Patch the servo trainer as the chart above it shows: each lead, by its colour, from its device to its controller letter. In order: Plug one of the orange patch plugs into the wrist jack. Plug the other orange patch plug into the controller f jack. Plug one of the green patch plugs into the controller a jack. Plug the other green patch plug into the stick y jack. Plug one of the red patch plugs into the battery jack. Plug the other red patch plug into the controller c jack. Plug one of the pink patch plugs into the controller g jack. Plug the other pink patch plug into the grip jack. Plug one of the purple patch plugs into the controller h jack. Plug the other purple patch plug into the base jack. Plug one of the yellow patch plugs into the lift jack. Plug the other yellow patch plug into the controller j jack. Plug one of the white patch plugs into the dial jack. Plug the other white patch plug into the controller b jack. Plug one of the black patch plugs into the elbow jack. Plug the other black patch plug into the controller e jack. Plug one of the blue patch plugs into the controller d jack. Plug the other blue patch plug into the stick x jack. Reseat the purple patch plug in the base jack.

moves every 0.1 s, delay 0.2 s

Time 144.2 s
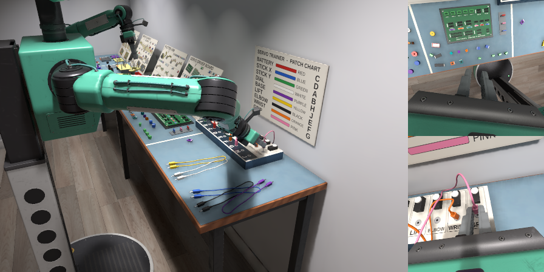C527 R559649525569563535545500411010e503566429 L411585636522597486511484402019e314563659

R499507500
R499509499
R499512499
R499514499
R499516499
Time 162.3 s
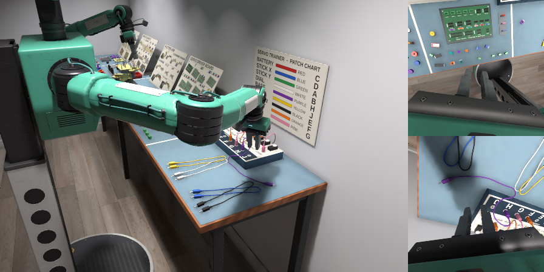C527 R543637494517596522421500562019e491569401 L411585635522597486511484402019e314562659

R502509490508532490500
R502510491507532489500
R502510491506532489500
R502510492504532488500
R502512491502532488500
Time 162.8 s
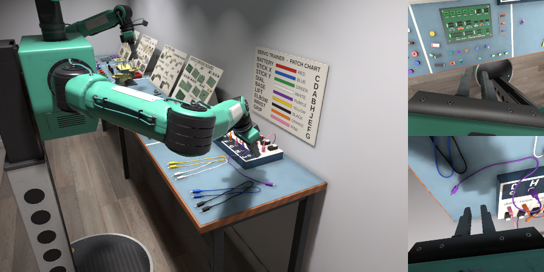C527 R544641489546587516468500595019e488572396 L411585635522597486511484402019e314563659

R502514492501532487500e512514521
R503516491500531488500e514515527
R503519491499528489500e514516529
R503521491498523491500e512518529
R503521494498515494500e508516522
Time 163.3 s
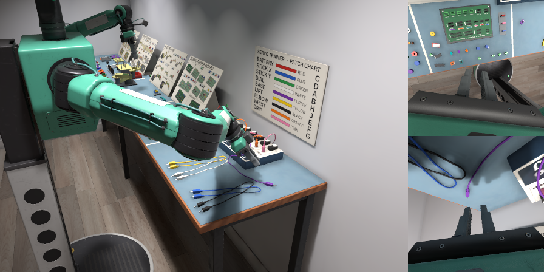C527 R546649485565575486522500598019e493580407 L411585636522597486511484402019e314562659

R503519495499508497500
R501512496499503499500
R500504498
hold
hold
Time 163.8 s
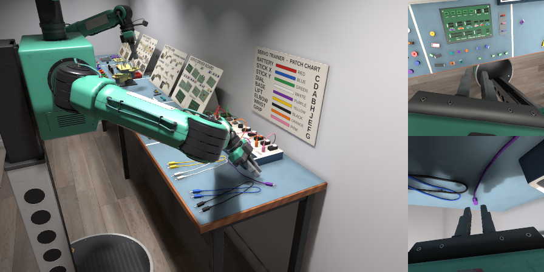C527 R548657483566570474536500593019e495585413 L411585636522597486511484402019e314562659

hold
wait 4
R506502497
R513506494
R517512492
R517516493500501500500
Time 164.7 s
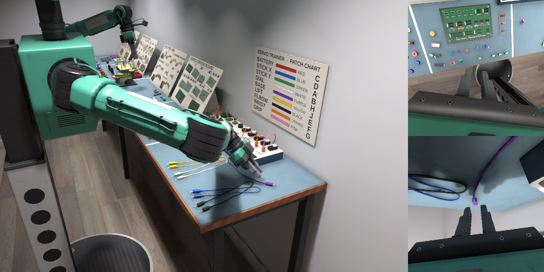C527 R550658482566571474536500593019e495586413 L411585636522597486511484402019e314562659

R513516494
R507512496
R503506498
R500501499501500500481
hold
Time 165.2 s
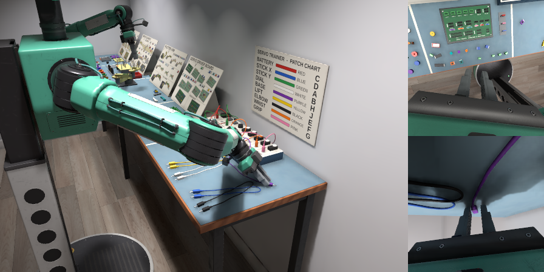C527 R556665480566571473537501593019e495588414 L411585636522597486511484402019e314562659

hold
hold
R500498500
R499489502
R498478506500499500500
R496467516500494502500
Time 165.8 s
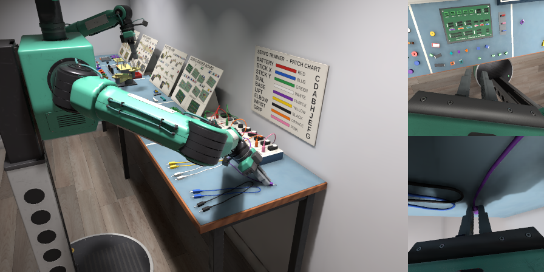C527 R556665480566571474537500593010e495588414 L411585636522597486511484402019e314562659

R493463525501488504500e504480500
R492465530502479508500e501478493
R492472530502471511500e498480489
R493478527501467513500
R494482524500467513500
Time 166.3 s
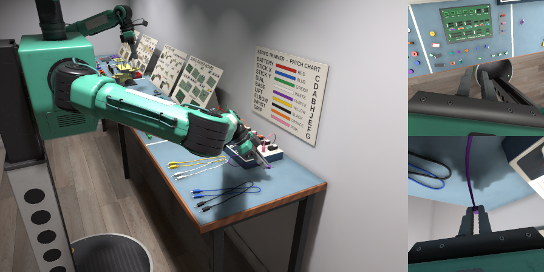C527 R554649491564577489515501599010e496579411 L411585636522597486511484402019e313562659

R494486521498467513500
R495488519497466513500
R495488519495466512500
R495488519494467511500
R494489520492467510500
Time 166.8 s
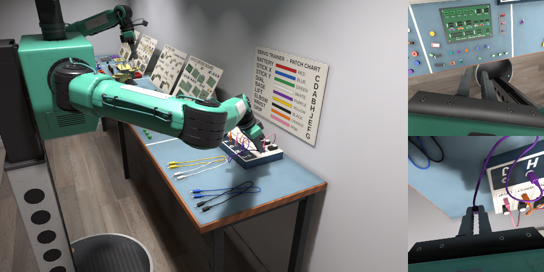C527 R551641503540590519457501590010e496572410 L411585636522597486511484402019e313562659

R494490519491467509500e512490527
R494491520490466508500
R494490519488466507500
R493491520487467505500
R494491520487467503500
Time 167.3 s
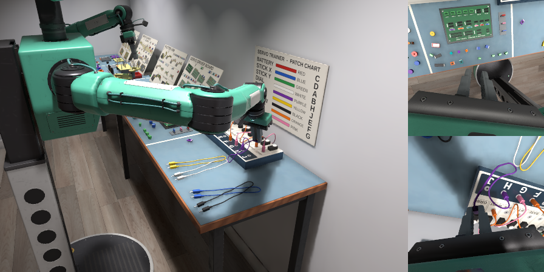C527 R548637514511597519413500549010e502568424 L411585636522597486511484402019e314563659

R494492520487467502500
R494492519487467501500
R493492520487467499500
R493492520487466497500
R493493520487466496500
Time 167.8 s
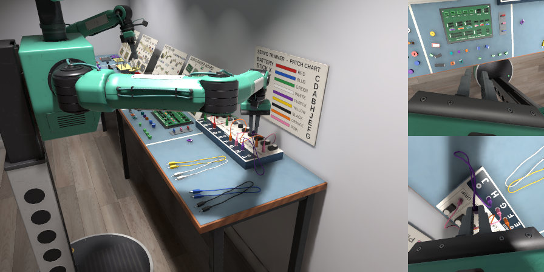C527 R545632524500600499400500492010e506565444 L411585636522597486511484402019e314563659

R494494520488467494500
R494494520489467493500
R494494520490467492500e498488527
R494495520490467490500
R494495520492467489500
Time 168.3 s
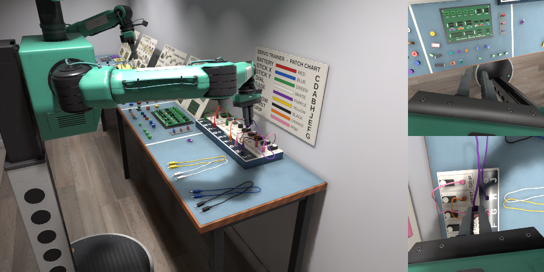C527 R543630536516597481423500436010e506559460 L411585636522597486511484402019e314563659

R493496520493467489500
R494496520495467488500
R494498521497467487500
R494499522498467487500
R493500524499467487500
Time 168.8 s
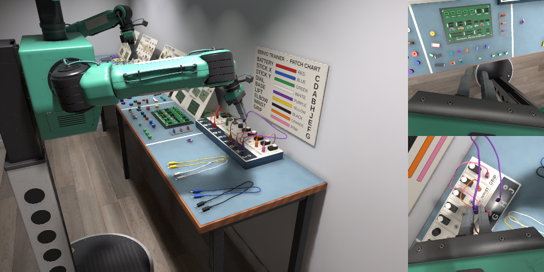C527 R540628547545588487472500404010e505554466 L411585636522597486511484402019e314562659

R492502527501467487500
R492510533503467488500
R493520536504469489500
R495532530503478492500
R498538520502489496500
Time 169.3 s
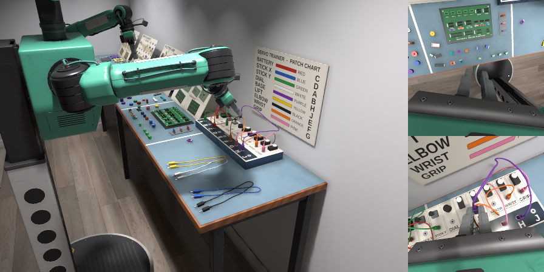C527 R537631562563575520531500405010e505556466 L411585636522597486511484402019e314562659

R499535509
R500526502501499500500
R500513499
hold
R499499498
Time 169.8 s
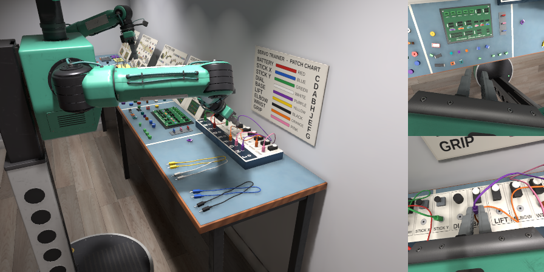C527 R536647570563571532545500411010e505566470 L411585636522597486511484402019e314562659

hold
hold
R500499499
hold
R501500499
R502501499
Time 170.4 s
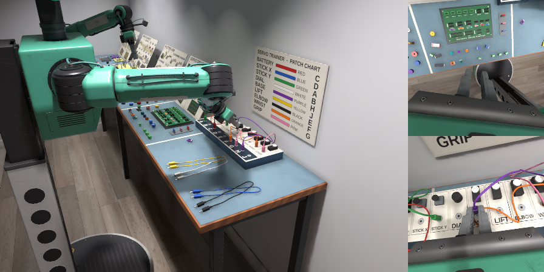C527 R536647570563571532545500411010e505567470 L411585636522597486511484402019e314562659

R502502499
R501503498
R500504498
R500505498
R499506499
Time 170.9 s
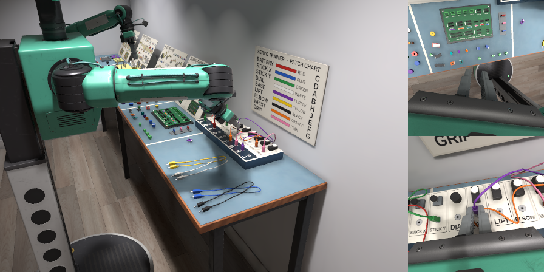C527 R537649570563571532545500411010e505568471 L411585636522597486511484402019e314562659

R499507499
R499511499
R499513499
R499514499
R500516499
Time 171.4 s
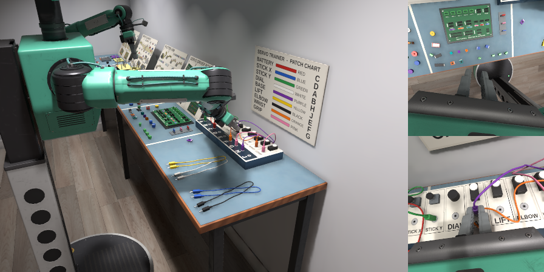C527 R537652570564570532545500410010e505570471 L411585636522597486511484402019e314562659

R500514499
R500511499
R500506499e499498505
R500502499 Le500499500
hold
